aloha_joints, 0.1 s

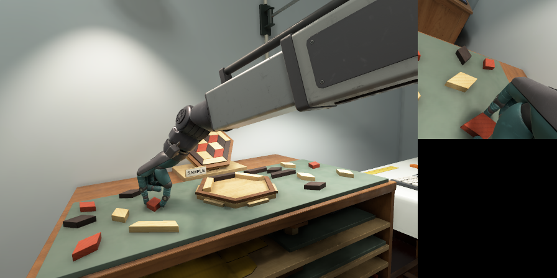R joints -6 76 153 29 -45 -47, 747 150 858, 4 3 -100, 79 61 5, 15, tips 15 22 122, 15 69 123, 6 36 87, -9 31 78, -18 32 70. Torso joints 700. Base. Camera 223 323 1077, 82 -56 -13, -57 -82 -6
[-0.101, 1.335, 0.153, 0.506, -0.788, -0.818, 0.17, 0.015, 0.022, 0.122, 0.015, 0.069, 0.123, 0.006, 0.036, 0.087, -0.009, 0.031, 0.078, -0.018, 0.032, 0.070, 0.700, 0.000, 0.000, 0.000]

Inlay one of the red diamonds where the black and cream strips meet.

[-0.102, 1.339, 0.150, 0.498, -0.778, -0.809, 0.00, 0.017, 0.036, 0.119, 0.017, 0.056, 0.121, 0.006, 0.034, 0.083, -0.009, 0.030, 0.074, -0.016, 0.031, 0.066, 0.700, 0.000, 0.000, 0.000]
